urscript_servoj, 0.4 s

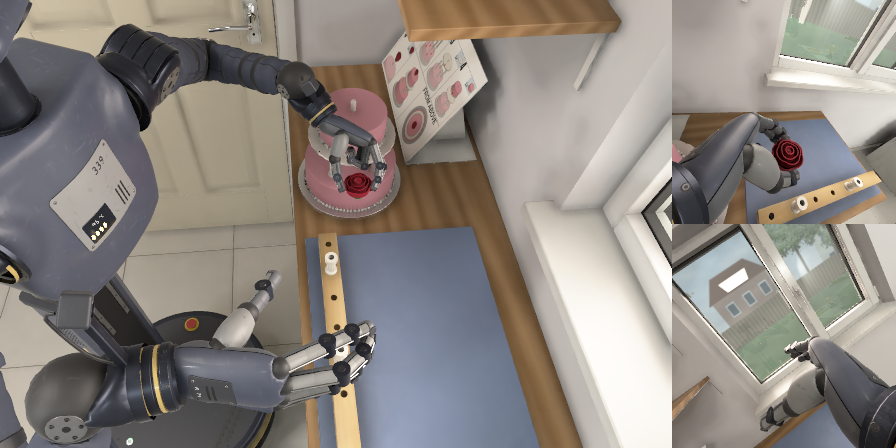R joints 44 39 -10 137 -132 67 -82, 492 -117 539, 36 91 -20, 92 -32 21, 96, tips 15 -12 123, 21 106 124, 4 106 125, -13 107 122, -28 104 102. L joints -24 52 23 137 57 -52 70, 435 270 257, 29 -71 -64, -92 -40 3, 41, tips 15 -17 124, 23 -75 125, 6 -72 125, -10 -42 56, -22 -42 51. Torso joints 821. Base. Camera 571 -314 980, -17 55 -82, 95 31 2
servoj([0.7607, 0.6824, -0.1794, 2.3919, -2.3120, 1.1720, -1.4234]) # right
rq_move(0) # right
set_thumb([0.015, -0.012, 0.123]) # right
set_index([0.021, 0.106, 0.124]) # right
set_middle([0.004, 0.106, 0.125]) # right
set_ring([-0.013, 0.107, 0.122]) # right
set_little([-0.028, 0.104, 0.102]) # right
servoj([-0.4141, 0.9089, 0.3946, 2.3967, 0.9911, -0.9154, 1.2135]) # left
rq_move(146) # left
set_thumb([0.015, -0.017, 0.124]) # left
set_index([0.023, -0.075, 0.125]) # left
set_middle([0.006, -0.072, 0.125]) # left
set_ring([-0.010, -0.042, 0.056]) # left
set_little([-0.022, -0.042, 0.051]) # left
set_torso([0.821])
set_base([0.000, 0.000, 0.0000])

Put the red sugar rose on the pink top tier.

servoj([0.7620, 0.6821, -0.1804, 2.3920, -2.3134, 1.1739, -1.4225]) # right
servoj([-0.6374, 0.8009, 0.8502, 2.3606, 1.2389, -1.0023, 1.0550]) # left
rq_move(185) # left
set_thumb([0.016, -0.029, 0.123]) # left
set_index([0.023, -0.068, 0.124]) # left
set_middle([0.006, -0.068, 0.124]) # left
